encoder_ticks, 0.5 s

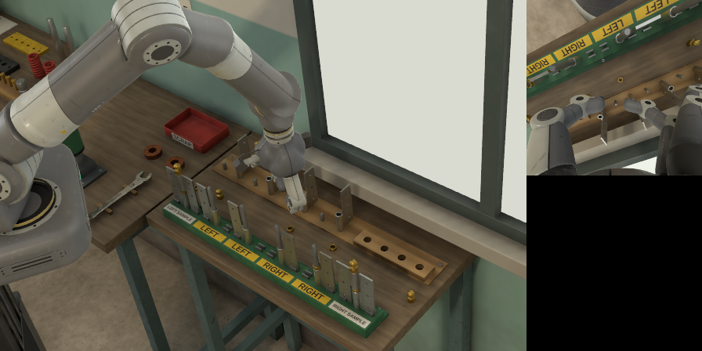R joints 21 49 35 110 -52 39 -64, 559 88 130, -1 7 -100, -7 99 7, 28, tips 0 -27 158, 30 121 160, 0 24 161, -30 124 157. Torso joints 945. Camera 301 -1243 1365, 12 75 -65, 95 -28 -14
2282,2609,2443,3300,1460,2496,1319,28,0,-27,158,30,121,160,0,24,161,-30,124,157,945

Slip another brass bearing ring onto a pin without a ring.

2243,2710,2444,3251,1356,2506,1065,28,0,-27,158,30,126,156,0,25,161,-30,124,157,945
